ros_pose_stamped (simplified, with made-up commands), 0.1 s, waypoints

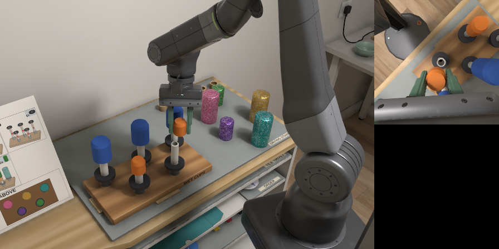R 384 229 175, -24 8 -97, 34 94 -1, 37. Base. Camera -401 497 839, 74 -27 -62, -32 -95 3
pose: {position: {x: 0.3844, y: 0.2295, z: 0.1752}, orientation: {x: -0.171, y: -0.977, z: -0.018, w: 0.128}}
gripper: {position: 0.0365}
base: {forward: 0.0000, left: 0.0000, turn_left: 0.000}

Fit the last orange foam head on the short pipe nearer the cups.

pose: {position: {x: 0.3849, y: 0.2403, z: 0.1746}, orientation: {x: -0.172, y: -0.977, z: -0.022, w: 0.128}}
gripper: {position: 0.0364}
base: {forward: 0.0001, left: -0.0002, turn_left: 0.000}
